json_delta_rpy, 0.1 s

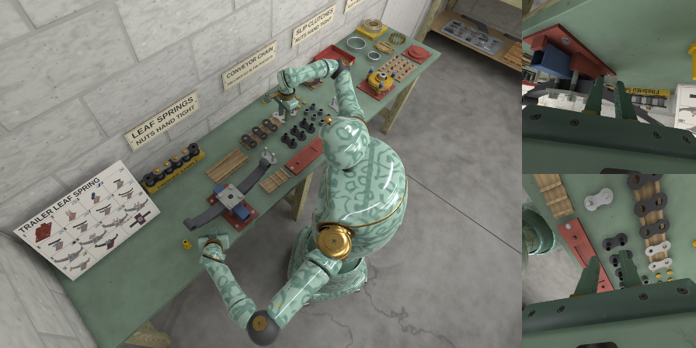R 382 -326 244, 0 0 -100, 79 -62 0, 31. L 530 210 89, 30 -70 -65, 92 40 0, 18. Base. Camera 225 606 1268, 14 -51 -85, -96 -27 0

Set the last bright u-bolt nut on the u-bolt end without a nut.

{"left": {"position": {"x": -1.4, "y": -2.3, "z": 20.5}, "rotation": {"roll": 0.1, "pitch": 0.0, "yaw": -6.4}, "grip": 0.00}}
